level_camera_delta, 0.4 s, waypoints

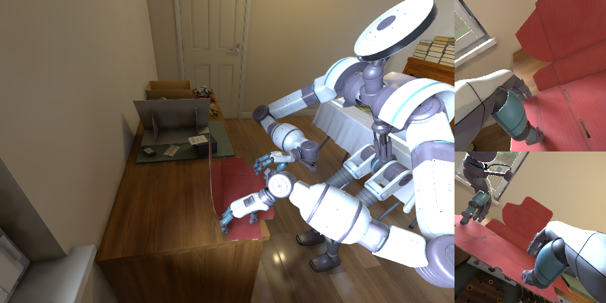R 197 675 810, -61 79 -10, -78 -62 -11, 40, tips 21 28 153, 29 89 154, 6 89 154. L 74 702 542, -5 100 8, 96 2 26, 86, tips 23 -6 154, 29 -111 154, 5 -113 155. Base. Camera 726, 2 56 83, 100 -4 0

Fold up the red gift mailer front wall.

R529518443500508503500t500499500i500500500 L499516501502501498505t502499500i500500500m500489501 B500500500
